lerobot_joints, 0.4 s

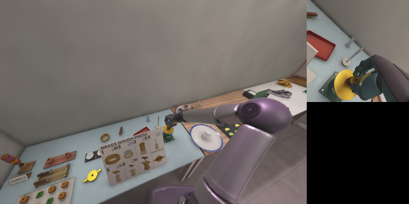R joints 37 38 44 111 -30 9 -10, 545 61 166, 0 -1 -100, 85 52 -1, 17, tips 16 30 124, 24 63 125, 6 62 125, -10 41 62, -21 39 56. Torso joints 680. Base. Camera 28 158 825, 77 4 -63, 5 -100 0
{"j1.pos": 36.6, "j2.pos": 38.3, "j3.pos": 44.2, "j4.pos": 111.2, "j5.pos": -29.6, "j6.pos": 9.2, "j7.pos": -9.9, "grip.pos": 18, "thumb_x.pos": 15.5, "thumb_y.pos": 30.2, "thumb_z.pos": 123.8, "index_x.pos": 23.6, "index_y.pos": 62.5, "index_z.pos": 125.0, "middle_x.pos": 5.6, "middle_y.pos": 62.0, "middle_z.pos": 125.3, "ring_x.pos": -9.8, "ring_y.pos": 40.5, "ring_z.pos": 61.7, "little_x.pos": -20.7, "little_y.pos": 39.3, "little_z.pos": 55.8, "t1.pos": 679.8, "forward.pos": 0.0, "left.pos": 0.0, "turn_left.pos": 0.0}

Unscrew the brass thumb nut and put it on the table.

{"j1.pos": 46.2, "j2.pos": 46.3, "j3.pos": 56.3, "j4.pos": 107.9, "j5.pos": -31.3, "j6.pos": 17.8, "j7.pos": -23.4, "grip.pos": 2, "thumb_x.pos": 16.6, "thumb_y.pos": 50.3, "thumb_z.pos": 116.8, "index_x.pos": 21.6, "index_y.pos": 51.7, "index_z.pos": 121.1, "middle_x.pos": 5.8, "middle_y.pos": 49.2, "middle_z.pos": 119.4, "ring_x.pos": -9.7, "ring_y.pos": 41.5, "ring_z.pos": 57.3, "little_x.pos": -20.7, "little_y.pos": 39.8, "little_z.pos": 52.9, "t1.pos": 680.0, "forward.pos": -0.2, "left.pos": 0.1, "turn_left.pos": 0.0}
